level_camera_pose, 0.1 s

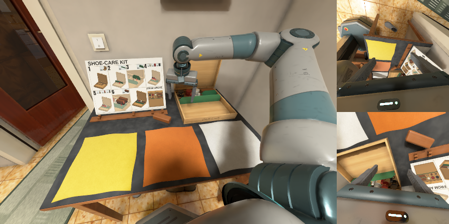R 70 350 513, 7 96 25, -97 0 26, 110. L -525 178 231, 45 87 22, -45 0 89, 128. Head -26 41. Camera 460, 0 66 75, 100 0 0
R517587378507596525403500526110 L369544308545587522455500589128 E500500

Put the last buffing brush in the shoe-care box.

R506588369509597525407500536112
